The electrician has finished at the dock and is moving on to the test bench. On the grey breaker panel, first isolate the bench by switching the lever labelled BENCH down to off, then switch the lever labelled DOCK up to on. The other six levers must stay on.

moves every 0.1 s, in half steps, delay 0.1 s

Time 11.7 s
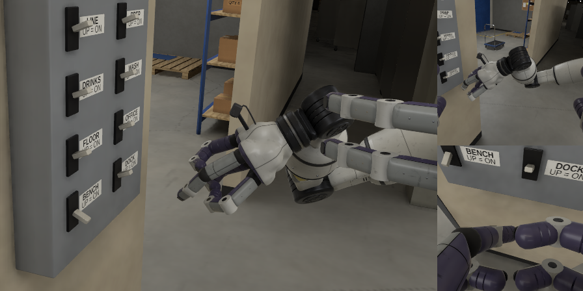C519 R493613493419559496495500600000t500500735i529518674m471518673r471482673e579638586 L568540403480511597598494521202t529617735i529383734m471383734r471617734e629637298

done
